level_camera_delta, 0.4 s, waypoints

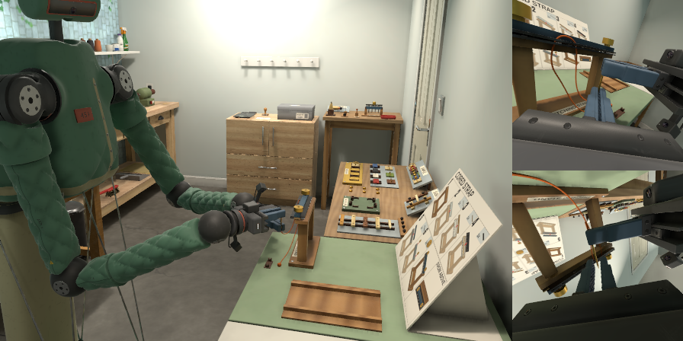R 69 471 1214, 85 0 52, -52 0 85, 12. L 72 520 1224, 53 0 -85, -85 0 -53, 2. Base. Camera 597, 0 27 96, 100 -1 0

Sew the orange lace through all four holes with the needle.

R494497493500499500500 L501500499500500500498 B500500500
